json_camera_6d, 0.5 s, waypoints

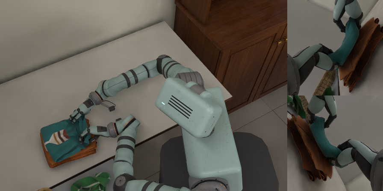R -299 108 1499, -64 68 36, -40 11 -91, 7, tips 15 31 104, 18 52 105, 3 50 105. L -244 192 1438, -63 68 37, 75 42 51, 6, tips 12 -32 103, 18 -51 105, 3 -51 105. Base. Camera 1331, 1 -60 -80
{"right": {"position": [-0.299, 0.108, 1.499], "rotation": [0.661, 0.724, -0.197, -0.397, 0.114, -0.911], "gripper": 0.007, "thumb": [0.015, 0.031, 0.104], "index": [0.018, 0.052, 0.105], "middle": [0.003, 0.050, 0.105]}, "left": {"position": [-0.244, 0.192, 1.438], "rotation": [-0.194, -0.603, 0.773, 0.749, 0.418, 0.515], "gripper": 0.006, "thumb": [0.012, -0.032, 0.103], "index": [0.018, -0.051, 0.105], "middle": [0.003, -0.051, 0.105]}, "base": [0.000, 0.000, 0.000]}

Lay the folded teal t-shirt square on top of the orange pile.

{"right": {"position": [-0.299, 0.104, 1.494], "rotation": [0.663, 0.721, -0.198, -0.400, 0.118, -0.909], "gripper": 0.025, "thumb": [0.012, 0.020, 0.105], "index": [0.018, 0.057, 0.105], "middle": [0.003, 0.058, 0.105]}, "left": {"position": [-0.244, 0.188, 1.432], "rotation": [-0.194, -0.603, 0.774, 0.751, 0.416, 0.513], "gripper": 0.027, "thumb": [0.013, -0.019, 0.105], "index": [0.018, -0.059, 0.105], "middle": [0.003, -0.058, 0.105]}, "base": [0.000, 0.000, 0.000]}
